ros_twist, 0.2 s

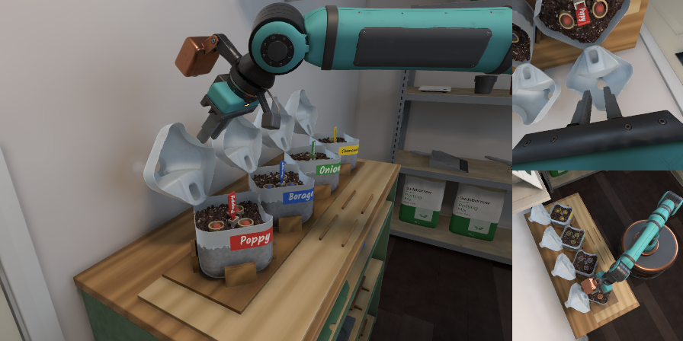R 636 488 290, 64 22 -74, -32 95 0, 23. Camera 124 787 436, 73 -59 -36, -64 -77 -2

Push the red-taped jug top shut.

twist: {linear: {x: 0.195, y: 0.068, z: 0.084}, angular: {x: -0.05, y: 0.08, z: 0.00}}
gripper: {position: 0.020}
